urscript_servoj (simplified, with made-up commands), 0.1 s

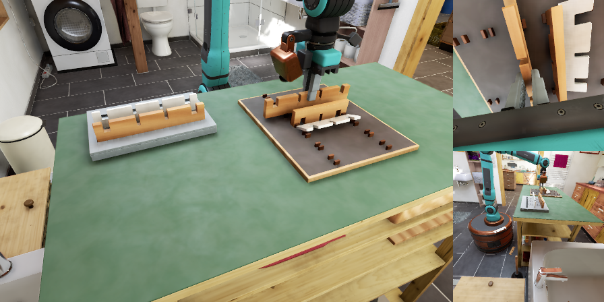R joints -29 1 103 0 76 94, 589 288 922, 0 0 -100, 91 42 0, 12. Base. Camera 1261 112 1253, -79 -4 -62, -5 100 0
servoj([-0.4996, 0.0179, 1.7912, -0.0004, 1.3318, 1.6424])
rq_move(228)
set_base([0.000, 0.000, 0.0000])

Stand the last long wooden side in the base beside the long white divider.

servoj([-0.4985, 0.0170, 1.7779, 0.0000, 1.3474, 1.6401])
rq_move(255)
